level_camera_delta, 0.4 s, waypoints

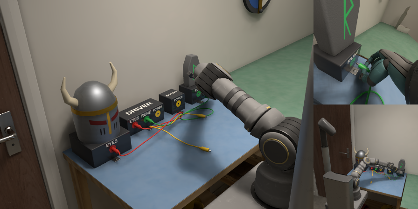R 172 622 1314, -32 88 35, 73 0 68, 1, tips 15 29 90, 16 47 92, 5 38 52. Base. Camera 655, -3 44 90, 100 7 0

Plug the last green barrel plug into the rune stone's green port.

R497501508488496489499t503523484i505478482m500500500
